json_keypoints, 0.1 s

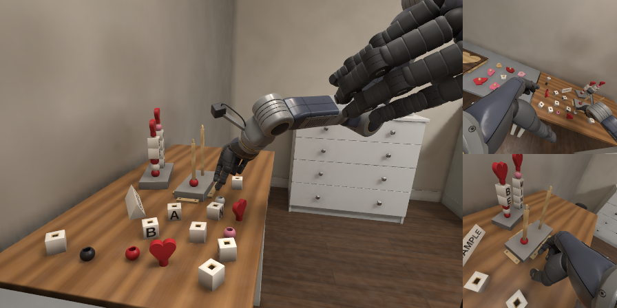R 556 -256 58, 41 -1 -91, -4 -100 -1, 23, tips 15 21 124, 15 73 126, 7 44 74, -10 40 66, -22 39 60. L 445 161 320, 8 -80 -59, -99 -15 6, 96, tips 15 12 123, 21 -106 124, 4 -106 125, -13 -107 122, -28 -104 102. Base. Camera 644 400 321, -17 -94 -28, -98 17 2
{"right": {"points": [507.1, -254.3, 167.3, 557.0, -234.3, 57.9, 555.4, -277.0, 57.7], "thumb": [15.1, 20.7, 124.3], "index": [15.4, 73.0, 125.6], "middle": [6.6, 43.8, 74.0], "ring": [-10.2, 39.8, 66.2], "little": [-21.7, 38.9, 59.7]}, "left": {"points": [434.9, 257.0, 391.0, 387.6, 152.3, 323.6, 502.1, 169.3, 316.5], "thumb": [15.0, 11.9, 123.1], "index": [21.1, -105.6, 124.2], "middle": [4.0, -106.2, 125.3], "ring": [-12.6, -106.9, 121.5], "little": [-28.2, -104.4, 102.2]}, "base": [0.0, 0.0, 0.000]}

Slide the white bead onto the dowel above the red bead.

{"right": {"points": [501.8, -236.0, 164.6, 552.8, -219.6, 55.1, 548.9, -262.0, 55.2], "thumb": [14.8, 21.2, 124.3], "index": [15.4, 72.7, 125.5], "middle": [6.6, 43.8, 74.2], "ring": [-10.2, 39.9, 66.1], "little": [-21.4, 38.8, 59.7]}, "left": {"points": [435.0, 257.0, 391.0, 387.7, 152.3, 323.5, 502.2, 169.3, 316.5]}}
